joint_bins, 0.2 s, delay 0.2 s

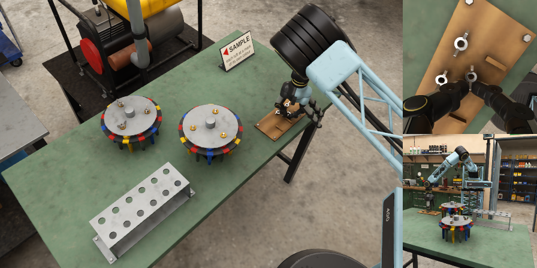R joints 21 65 -45 101 65 45 78, 455 -533 34, 0 1 -100, -100 0 0, 1, tips 0 -13 177, 30 124 157, 0 11 179, -30 125 157. Torso joints 650. Base. Camera 499 382 1036, 21 -56 -80, -94 -35 0

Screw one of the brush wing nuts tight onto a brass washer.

127 125 126 129 125 130 129 0 128 129 128 128 125 130 128 128 128 128 124 131 128 128 128 128
